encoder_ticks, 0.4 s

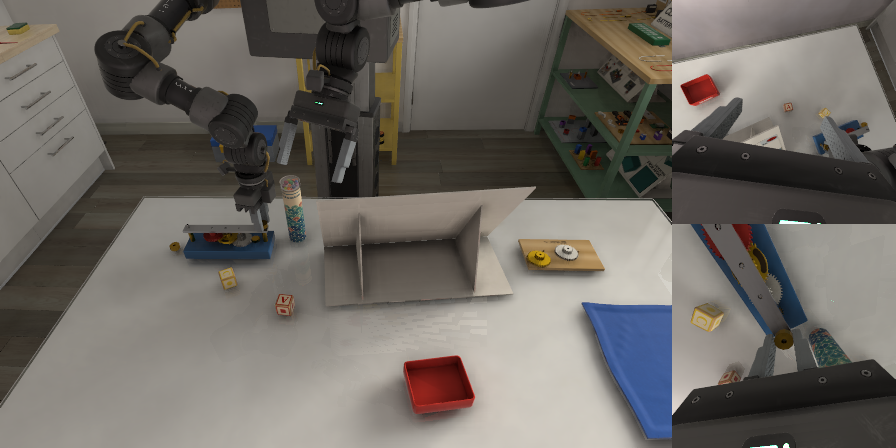R joints 77 8 -113 98 -67 -17 92, 418 -71 91, 0 0 -100, -100 3 0, 25. L joints 102 24 -102 127 -74 -31 -7, 530 116 349, 56 -17 -81, -30 -95 0, 110. Torso joints 825. Base. Camera 1126 356 758, -72 -24 -65, -27 96 -5
2919,2139,757,3168,1290,1857,3091,25,3210,2325,893,3491,1201,1699,1972,110,825,0,0,2048

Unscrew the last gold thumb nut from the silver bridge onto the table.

2936,2131,728,3170,1317,1870,2850,21,3209,2326,893,3490,1201,1699,1970,110,825,0,0,2048
